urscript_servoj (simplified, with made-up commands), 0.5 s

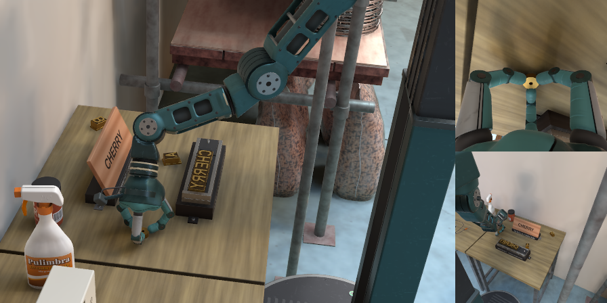R joints -21 27 45 42 -62 95, 477 223 750, 0 0 -100, -2 -100 0, 21, tips 0 -18 136, 16 9 136, -17 10 136. Torso joints 749. Camera 227 1406 1791, 5 -83 -56, -99 -11 6
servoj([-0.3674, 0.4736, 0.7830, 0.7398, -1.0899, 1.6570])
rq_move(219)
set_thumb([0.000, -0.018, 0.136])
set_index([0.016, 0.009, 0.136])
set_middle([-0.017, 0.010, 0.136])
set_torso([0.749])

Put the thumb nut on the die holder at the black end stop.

servoj([-0.3677, 0.4701, 0.7913, 0.7383, -1.0933, 1.6608])
rq_move(245)
set_thumb([0.000, -0.011, 0.131])
set_index([0.005, 0.003, 0.128])
set_middle([-0.006, 0.004, 0.128])
set_torso([0.783])
